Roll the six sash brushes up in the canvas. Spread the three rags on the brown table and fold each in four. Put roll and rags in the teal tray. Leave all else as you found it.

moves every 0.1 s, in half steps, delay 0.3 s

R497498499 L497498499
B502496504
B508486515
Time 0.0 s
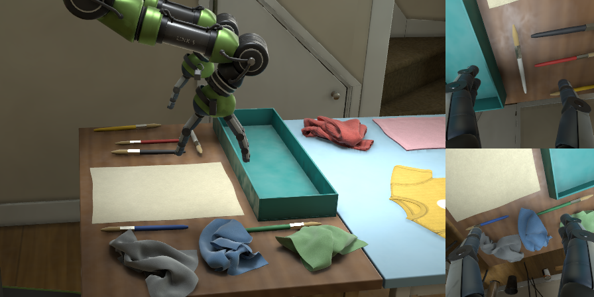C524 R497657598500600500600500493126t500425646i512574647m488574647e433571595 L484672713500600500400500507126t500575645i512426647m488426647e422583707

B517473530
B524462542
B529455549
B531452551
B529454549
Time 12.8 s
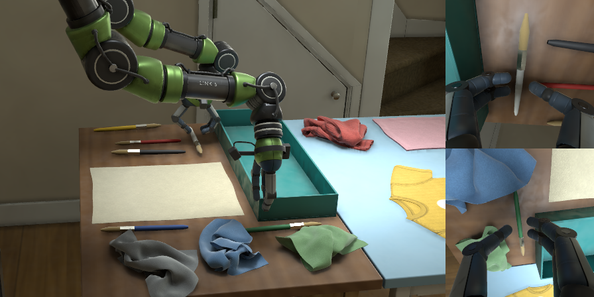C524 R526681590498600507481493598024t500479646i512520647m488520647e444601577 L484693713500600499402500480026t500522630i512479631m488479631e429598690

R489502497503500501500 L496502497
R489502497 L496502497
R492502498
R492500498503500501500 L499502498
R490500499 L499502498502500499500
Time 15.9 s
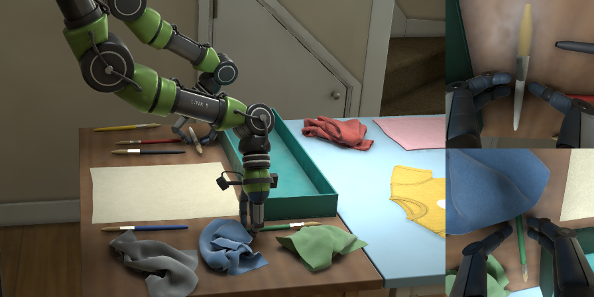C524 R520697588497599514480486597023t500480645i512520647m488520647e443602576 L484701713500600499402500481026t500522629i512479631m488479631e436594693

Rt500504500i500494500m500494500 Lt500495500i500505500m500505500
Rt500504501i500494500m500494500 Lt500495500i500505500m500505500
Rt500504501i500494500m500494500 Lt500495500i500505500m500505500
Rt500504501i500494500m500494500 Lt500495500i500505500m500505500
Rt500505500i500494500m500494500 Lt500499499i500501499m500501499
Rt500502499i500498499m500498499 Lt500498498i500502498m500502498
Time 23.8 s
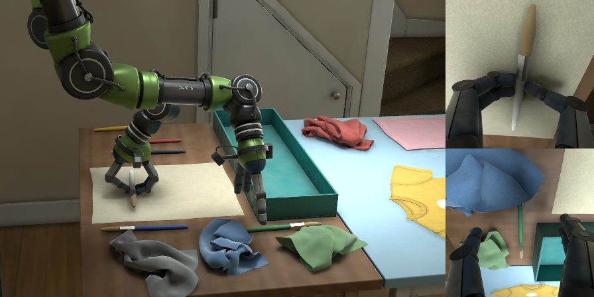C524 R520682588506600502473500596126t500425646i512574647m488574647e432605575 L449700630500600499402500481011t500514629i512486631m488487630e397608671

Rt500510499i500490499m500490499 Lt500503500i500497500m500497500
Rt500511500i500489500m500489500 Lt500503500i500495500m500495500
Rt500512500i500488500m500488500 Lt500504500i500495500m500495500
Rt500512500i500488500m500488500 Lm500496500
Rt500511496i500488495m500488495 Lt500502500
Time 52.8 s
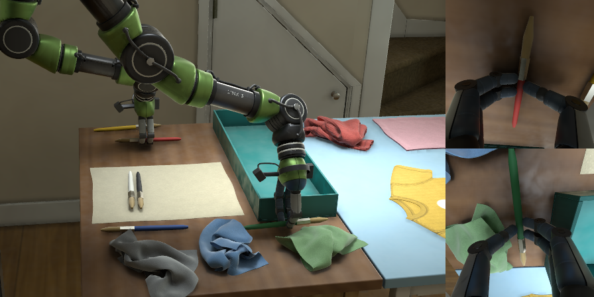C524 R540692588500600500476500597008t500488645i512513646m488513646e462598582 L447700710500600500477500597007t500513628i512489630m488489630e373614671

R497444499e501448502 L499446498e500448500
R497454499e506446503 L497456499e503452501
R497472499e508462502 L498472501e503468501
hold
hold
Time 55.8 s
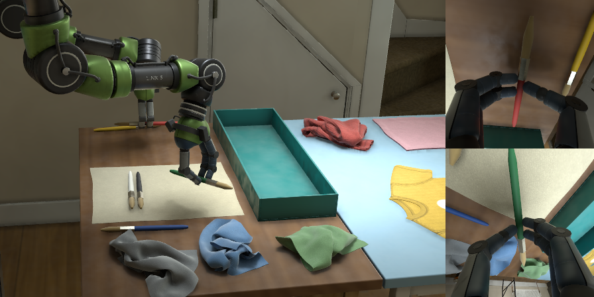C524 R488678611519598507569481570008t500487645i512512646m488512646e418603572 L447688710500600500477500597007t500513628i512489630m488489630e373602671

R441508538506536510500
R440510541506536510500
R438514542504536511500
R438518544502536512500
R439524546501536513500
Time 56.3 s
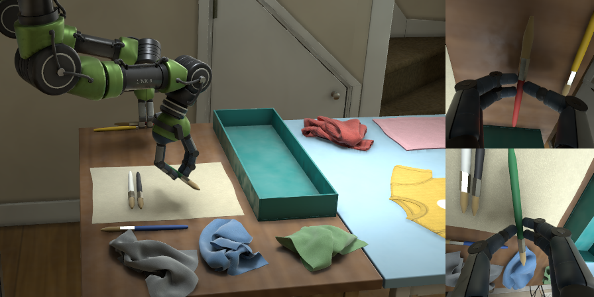C524 R475680620515599507586484548008t500487645i512512646m488512646e416603572 L447688710500600500477500597007t500513628i512489630m488489630e373602671

R440536548501534513500
R443548546498532513500
R458554535496522514500
R475550521493512513500
R490532510496504509500
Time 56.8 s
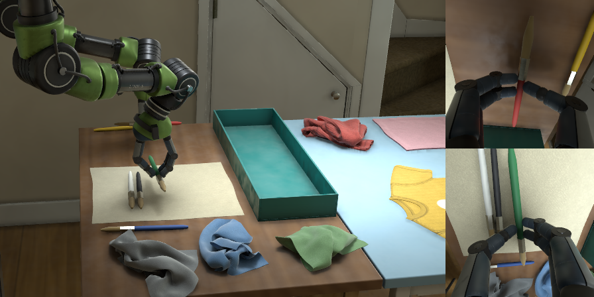C524 R462684629508600504597491524008t500487645i512512646m488512646e416603573 L447688710500600500477500597007t500513628i512489630m488489630e373602671

hold
hold
hold
hold
hold
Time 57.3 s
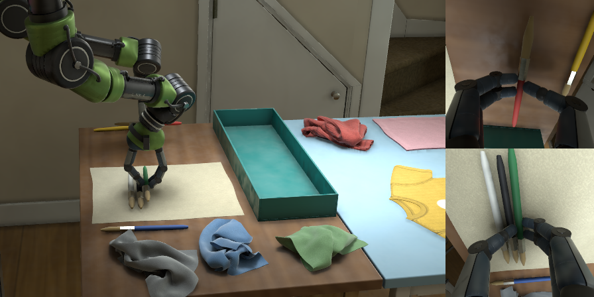C524 R457694634500600500599500515008t500487645i512512646m488512646e421602579 L447688710500600500477500597007t500513628i512489630m488489630e373602671

R501500497
R501502497
hold
hold
hold
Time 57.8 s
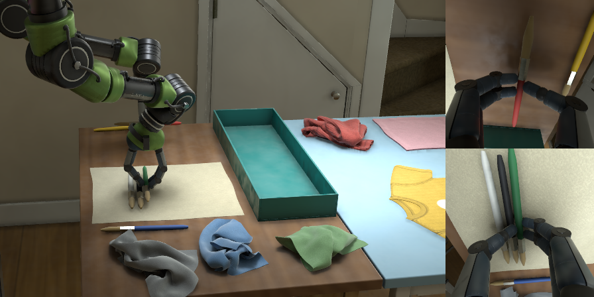C524 R457694634500600500599500515008t500487645i512512646m488512646e421602579 L447688710500600500477500597007t500513628i512489630m488489630e373602671

Rt500502499i500498499m500498499
Rt500501500i500499500m500499500
Rt500498500i500502500m500502500
Rt500497500i500503500m500503500
Rt500496500i500504500m500504500
Rt500495500i500504500m500504500
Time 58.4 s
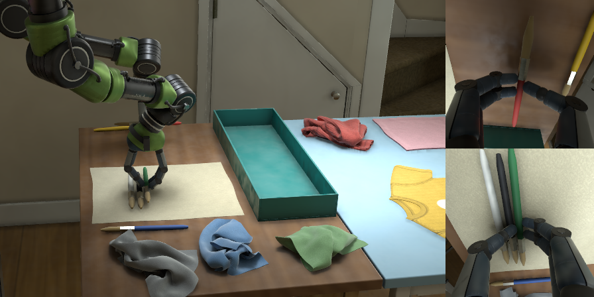C524 R457694634500600500599500515009t500486645i512513646m488513646e421602579 L447688710500600500477500597007t500513628i512489630m488489630e373602671

hold
Rt500497500
Rt500498500
hold
hold
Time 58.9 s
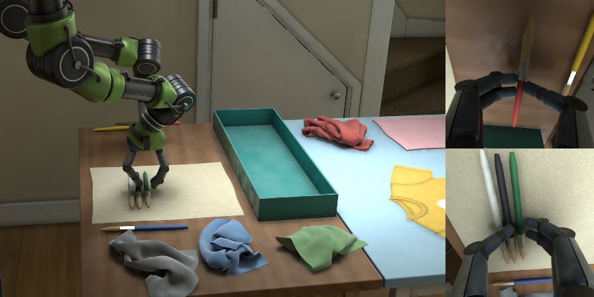C524 R457694634500600500599500515019t500481645i512517646m488517646e421602579 L447688710500600500477500597007t500513628i512489630m488489630e373602671

hold
R499486494500506500500
R498472485500514500500
R499466473500524500500
R499468462500532500500i500501500m500501500
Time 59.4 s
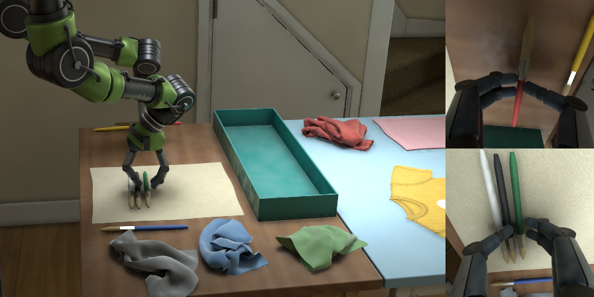C524 R457693634500600500599500514020t500480645i512517646m488517646e420602578 L447688710500600500477500597007t500513628i512489630m488489630e373602671

R501474456500536500500
R500478454500538500500 L498498497
R501484453500538500500m500501500 L499498487501494497500
R501486453500538500500 L499496473502486495500
R500490454500538500500i500501500 L500496454501476493500
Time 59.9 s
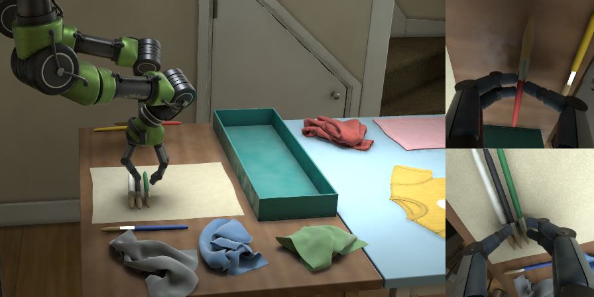C524 R457687626500600500600500490021t500480645i512518646m488518646e413603570 L447687709500600500477500597007t500513628i512489630m488489630e373602671

R501490456500538500500 L499494441501468493500
R501492456500538500500 L500494431500464496500
R501494456500538500500 L501496428500464496500
R501496456500538500500 L502498430498464497500
R501498456499538498500 L502498430495462496500
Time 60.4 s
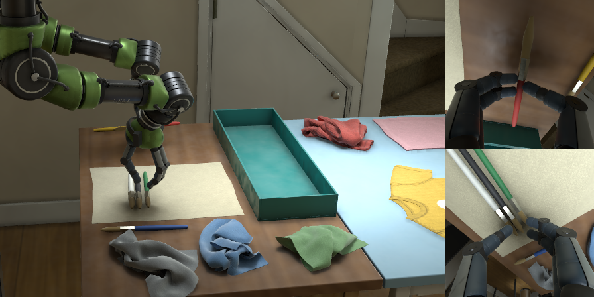C524 R458684616500600501592500461022t500480645i512519646m488519646e405603564 L447687699504600501459501591007t500513628i512489630m488489630e372602673

R499498457499538498500 L502498430495462496500
R499498457499538498500 L502498430496462497500
R500500459500538500500 L503500432495462498500
R500502459500540500500 L503500432495462498500
R501502461500540500500 L503500432495462498500
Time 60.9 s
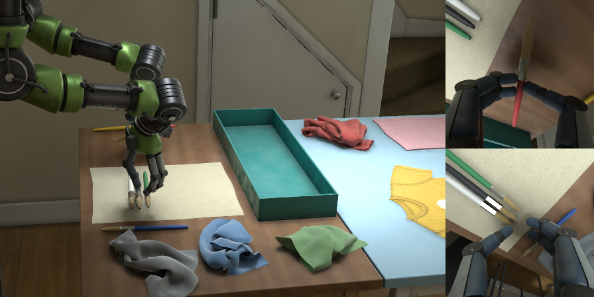C524 R458684606500600500577500436022t500480645i512519646m488519646e396602561 L448686684507600502435503576007t500513628i512489630m488489630e374602676

R500504459499538498500 L503500432495464498500
R501504461499538498500 L503502432493464499500
R499506462500538500500 L503504432494462501500
R499508462500538500500 L503504432494462501500
R499510462500538500500 L503504432494462501500
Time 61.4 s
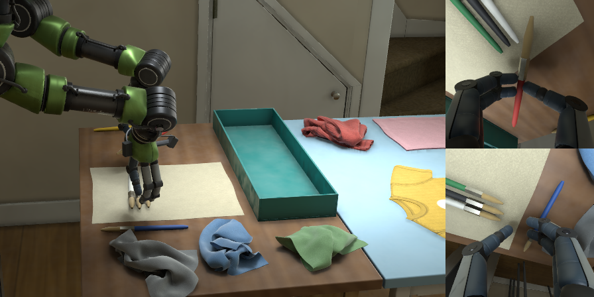C524 R458685597500600500554500416022t500480645i512519646m488519646e389601561 L449687669508600501416506554007t500513628i512489630m488489630e379603677

R499514462497538499500 L503506432494464501500
R501518465499538498500 L504506434495462503500
R498524471499530498500 L504508434495462503500
R498528480500522500500 L504510434495462503500
R499520489500512500500 L504512434496464505500
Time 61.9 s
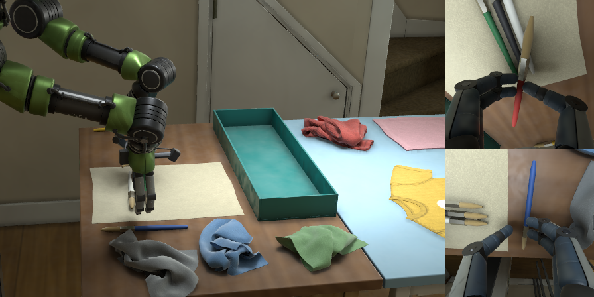C524 R459687589500600500527500404022t500480645i512519646m488519646e384600564 L450688653507600500404507527007t500513628i512489630m488489630e386603676

R500510496 L504514434496464505500
R499502498 L504520434497462506500
L501526437498464505500
L501530449498470505500
L499532466498478505500
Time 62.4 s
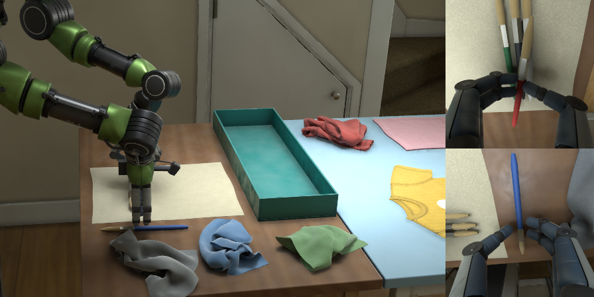C524 R459691586500600501517501401022t500480645i512519646m488519646e383600566 L451691638504600500400504498007t500513628i512489630m488489630e394603673

L499522482
L499512494499494503500
L499502498
hold
hold
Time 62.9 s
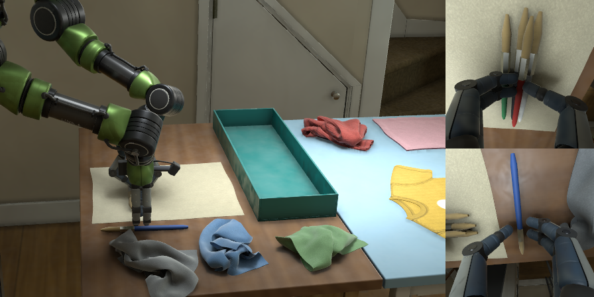C524 R459691586500600501517501401022t500480645i512519646m488519646e383600566 L451697631500600500402500482007t500513628i512489630m488489630e400603669

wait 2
R498502501
R498506501 L496500500
R498512501
R498516501 L496502500
R497518499
R497516499
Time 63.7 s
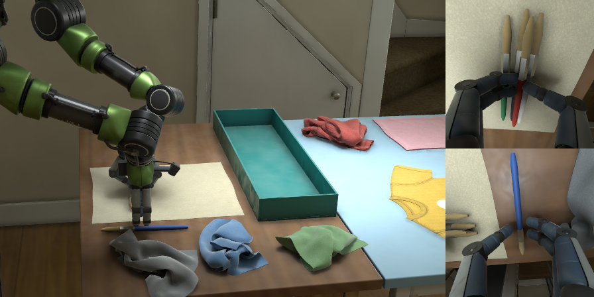C524 R459692586500600501517501401022t500480645i512519646m488519646e384600566 L451697631500600500402500482007t500513628i512489630m488489630e400603669

R500518500
R500516500
R500514500
R498510501
R498506501
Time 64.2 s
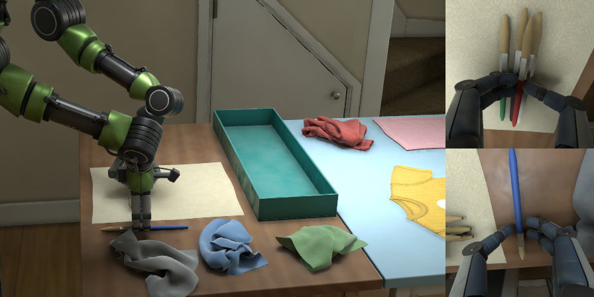C524 R459696586500600501517501401022t500480645i512519646m488519646e386600566 L451698631500600500402500482007t500513628i512489630m488489630e400603669

hold
Rt500501500i500499500m500499500
Rt500505498i500497499m500497499
Ri500496499m500496499
Rt500504499 Lt500498500m500501500
Rt500502500 Lt500499500i500501500
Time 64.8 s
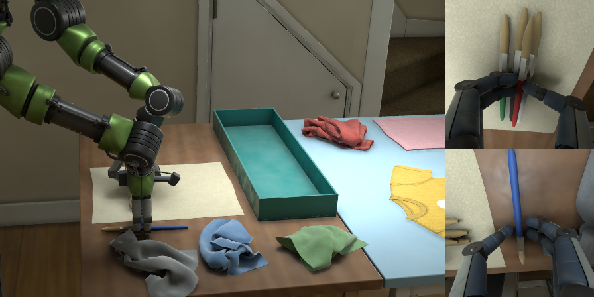C524 R459698586500600501517501401021t500480645i512519646m488519646e386600566 L450698631500600500402500482007t500513628i512489630m488489630e400602669

Ri500498500m500498500 Lt500501500i500499500m500499500
Rt500502500i500498500m500498500 Lt500502500i500498500m500498500
Ri500498500m500498500 Lt500503500i500496500m500496500
Rt500502500i500498500m500498500 Lt500505500i500493500m500494500
Ri500498500m500498500 Lm500494500
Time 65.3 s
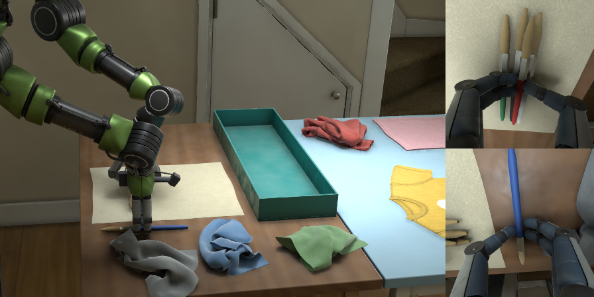C524 R459698586500600500517500401013t500485643i512515645m488515645e386600566 L451698631500600500402500482009t500514629i512488631m488488630e400603669

Rt500502500 Lt500503500
Ri500498500m500498500
hold
Ri500498500m500497500
Rt500502500i500497500
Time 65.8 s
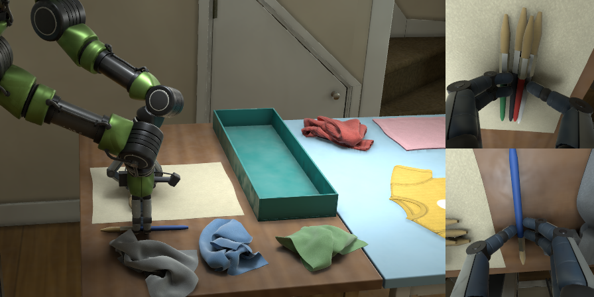C524 R459698586500600500517500401009t500487644i512513645m488513645e386600566 L451698631500600500402500482021t500519629i512481631m488482630e400603669

Rt500503499
hold
Ri500497499m500497499
Rt500503499
L497496502t500502500i500498500m500498500
R498496501 L497484511500496500500
R498490501 L493470525499490498500i500499500
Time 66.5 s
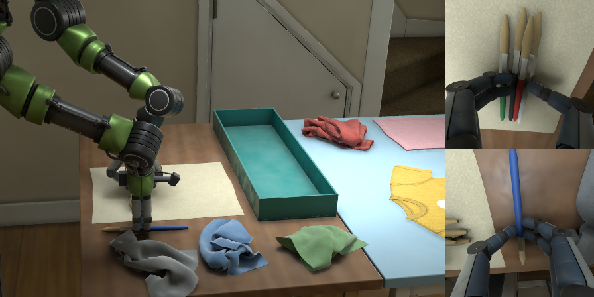C524 R459698586500600500517500401008t500488644i512513646m488513646e386600566 L451698631500600500402500482021t500520629i512481631m488481630e400603669

R498484501 L491460549499480498500
R498482501 L487460571500470500500
R498482501 L486466586502464499500
R498484501 L484474589502462499500
R499482503500494500500 L484482589502462499500
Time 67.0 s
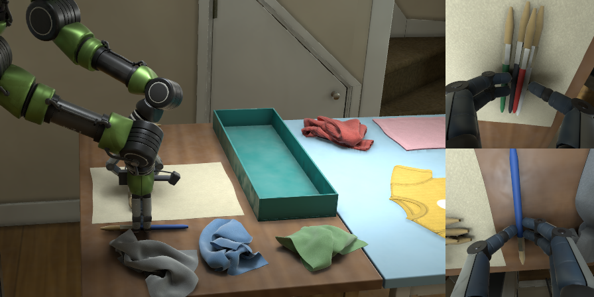C524 R459696586500600501517501401008t500488644i512512646m488512645e385600566 L450692636500600499403500474025t500521629i512480631m488479630e392603674

R498480508500486500500 L484484589500462500500
R495478516500476500500 L486488588500462500500
R496478525499468498500 L486490588502462499500
R497480531500464500500 L486492588502462499500
R497482536500462500500 L485494587502462499500
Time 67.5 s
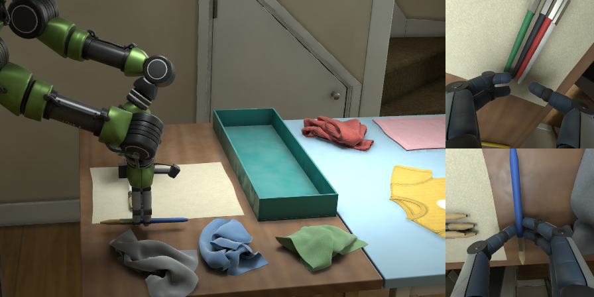C524 R459692587500600501522501402008t500488644i512512646m488512645e384600565 L447687656500600499415500447025t500521629i512480631m488479630e379603676

R498484538500462500500 L486494586502462499500
R497486539500462500500 L486496586503462501500
R495488540501462502500 L486498586503462501500
R496490541501462502500 L487500587503462501500
R496492541500462500500 L486500586502462499500
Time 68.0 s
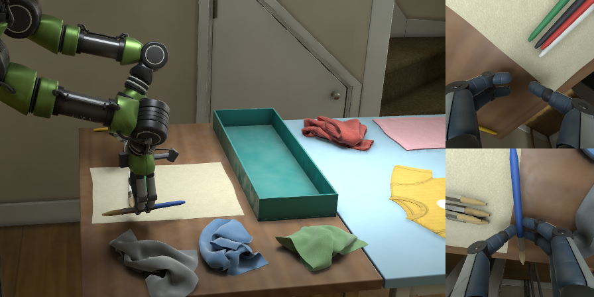C524 R458688594500600500548500412008t500488644i512512646m488512645e388601562 L444685676501600499435500424025t500521629i512480631m488479630e375602671

R496494541500462500500 L486502586500462500500
R496494541500462500500 L485502584500464500500
R494494542501462502500 L488504585501462502500
R494496542501462502500 L488504585503462501500
R496496541500462500500 L487506583503462501500
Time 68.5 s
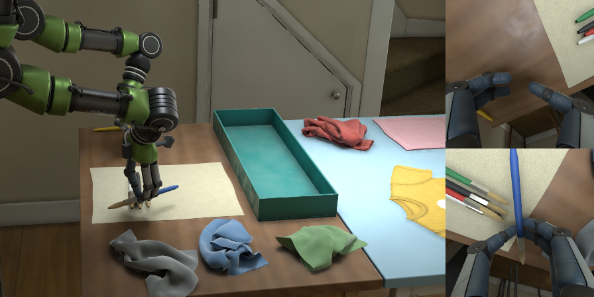C524 R457686603500600500572500430008t500488644i512512646m488512645e395602560 L441685695501600499460500408025t500521629i512480631m488479630e379603668

R496498541500462500500 L486508581503462501500
R494498542500460500500 L486508581500462500500
R495500544503462501500 L486512581500462500500
R494502542501462502500 L486514581500462500500
R495504544500462500500 L485520580503462501500
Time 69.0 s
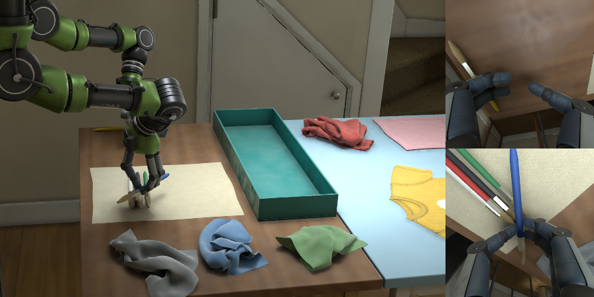C524 R456686612500600500588500452008t500488644i512512646m488512645e401603562 L438687712501600500485500401025t500521629i512480631m488479630e384603670

R495504544500462500500 L488524576503464501500
R494508542500462500500 L490530560501470502500
R496510541500462500500 L492530543500478500500
R495516540500462500500 L494522522
R495520540501462502500
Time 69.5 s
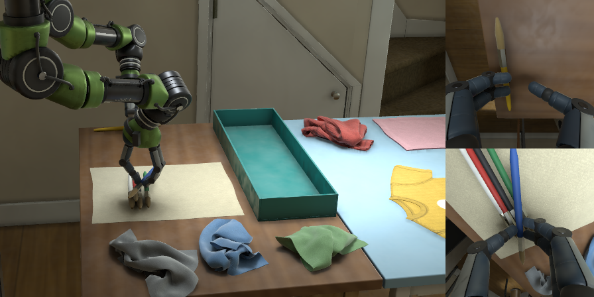C524 R456686623500600500599500483008t500488644i512512646m488512645e411603568 L435691732501600500517499402025t500521629i512480631m488479630e392603681

R494526531501468502500
R496530521502478499500
R499522510502488499500
hold
hold
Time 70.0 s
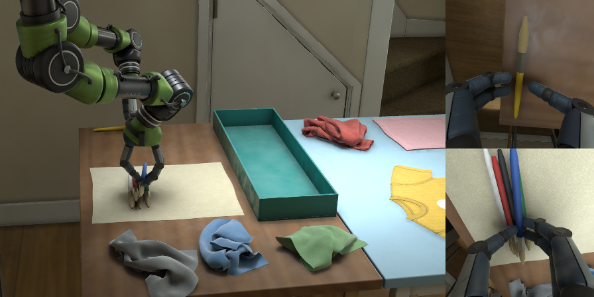C524 R455691632500600500599500511008t500488644i512512646m488512645e418602576 L435695736501600499524499403025t500521629i512480631m488479630e394603684

hold
hold
hold
hold
hold
